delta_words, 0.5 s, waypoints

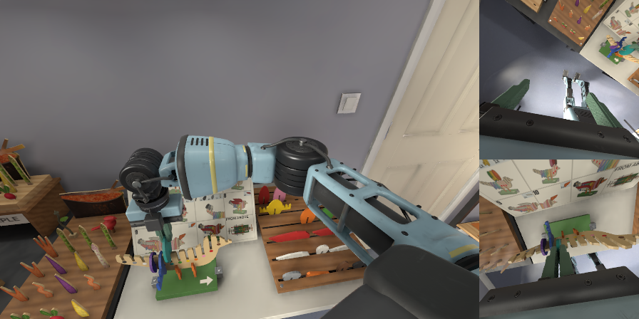R -189 428 310, 0 100 0, 99 0 16, 5. L -401 141 12, 0 100 0, 88 0 48, 110. Base. Head -28 32. Camera 601, 0 53 85, 100 0 0

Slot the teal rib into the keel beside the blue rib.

R down 27 close 5 L right 0 B500500500
